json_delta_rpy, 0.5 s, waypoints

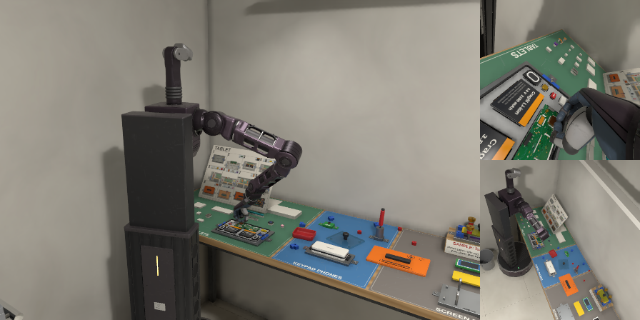R 211 -238 13, -5 -11 -99, 42 90 -12, 0, tips 15 30 91, 16 43 92, 5 36 63, -9 34 55, -18 33 50. Base. Camera -1351 -612 754, 94 23 -27, 24 -97 1

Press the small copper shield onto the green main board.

{"arm": {"position": {"x": -1.5, "y": 0.8, "z": -14.2}, "rotation": {"roll": 4.1, "pitch": -1.9, "yaw": 0.4}, "thumb": {"thumb_x": 0.8, "thumb_y": 6.2, "thumb_z": -1.8}, "index": {"index_x": 1.0, "index_y": -3.6, "index_z": -2.1}, "middle": {"middle_x": 0.0, "middle_y": 0.0, "middle_z": -1.0}, "ring": {"ring_x": -0.1, "ring_y": 0.0, "ring_z": 0.0}, "little": {"little_x": 0.0, "little_y": 0.0, "little_z": -1.0}}}
